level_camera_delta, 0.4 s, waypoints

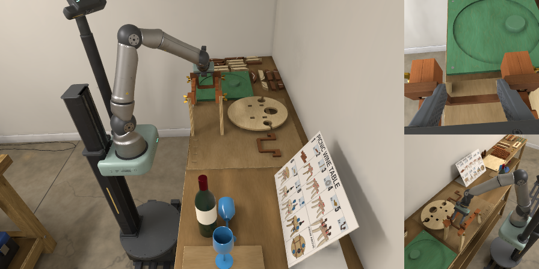R -35 664 1394, 3 71 70, 100 -1 -4, 63. Base. Camera 929, -5 62 78, 100 8 0

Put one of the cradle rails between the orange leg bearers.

R500509500500500500510 B500500500
